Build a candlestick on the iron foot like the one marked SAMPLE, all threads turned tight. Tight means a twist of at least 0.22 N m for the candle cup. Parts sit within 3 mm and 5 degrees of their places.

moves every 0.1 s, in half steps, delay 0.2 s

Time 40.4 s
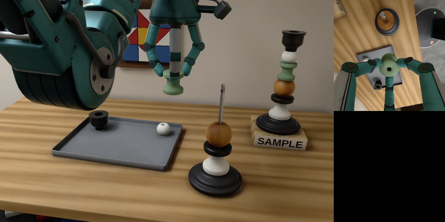C524 R509539394500600501414500449037t500473652i523513652m477513652e475523335

R575460469
R561484473
R542506480
R520518491
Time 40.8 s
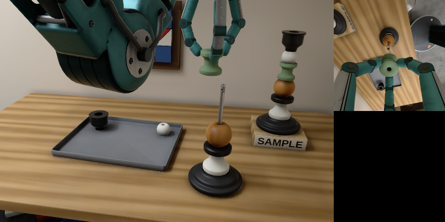C524 R526529387500600500414500449037t500473652i523513652m477513652e486519338

R505518497
R500510500
hold
hold
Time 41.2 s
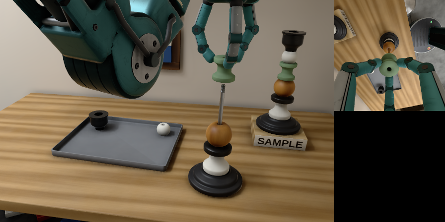C524 R530532385500600500414500449037t500473652i523513652m477513652e489519335

R500500500
R500502500
R499506502498500499500m512492495
R499510502m512492495
R500512500m512492495
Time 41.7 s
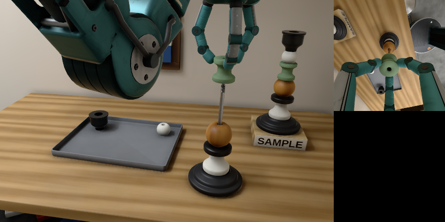C524 R530532385500600500414500449037t500473652i523513652m477513652e488519335

R500510500m512492495
R500510500m512492495
R500510500m512492495
R500508500m512491495
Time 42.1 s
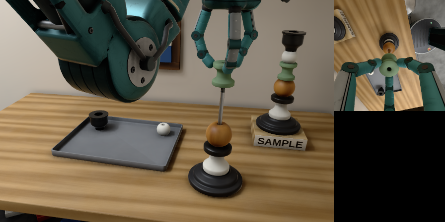C524 R530534385501600499414500449037t500473652i522513652m477513652e488520334

R500504500m512491495
Rm512491495
Ri488492494m512491494
Ri488492494m512491494
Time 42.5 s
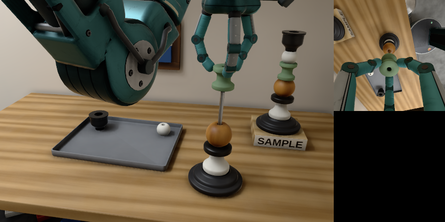C524 R530536385501600500414500449036t500473652i523513652m477513652e487521334

R500502500m512491495
R500512500i488492495m511491495
R500526500i488492495m511491495
R500548500i488492495m511491495
R498566499i488492495m511491495
R498568499i488492495m511491495
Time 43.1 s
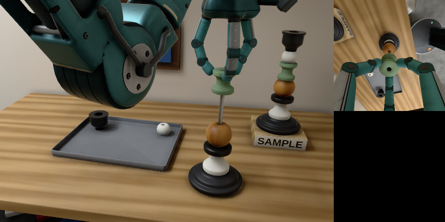C524 R530539385500600500414500449036t500473652i522513652m477513652e486522333

R500558500i488492495m511491495
R500540500i488492495m511491495
R500524500i488492495m511491495
R500510500i488492495m511491495
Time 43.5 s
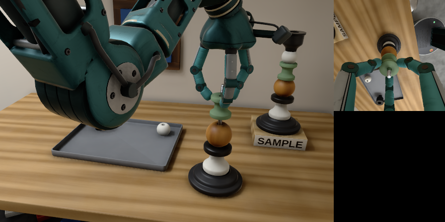C524 R530552385500600499414500449036t500473652i523513652m477513652e483525328

Ri488492495m511491495
Ri488492495m511491495
Ri488492495m511491495
Rt500507498i491494496m509493496
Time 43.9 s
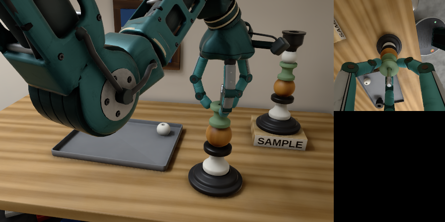C524 R530555385501600500414500449037t500472652i523513652m477513652e482526326

R500502500t500502499i497498499m503498499
Rt500499500i501500500m499500500
R500500500t500499500i501501500m499501500
R500496500t500498500i502501500m498501500
R500486500t500498500i502501500m498501500
R500474500t500495500i505503500m496502500
R499448502t500496500m496502500
R499426502
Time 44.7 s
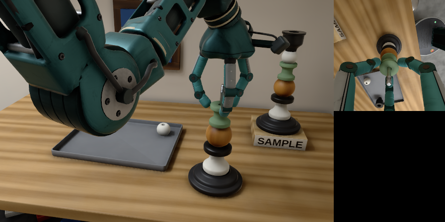C524 R530554385501600500414500449042t500470652i525514652m475515652e483526327

R498416506
R491424514503500500500
R482452532507498501500
R469488550510498500500
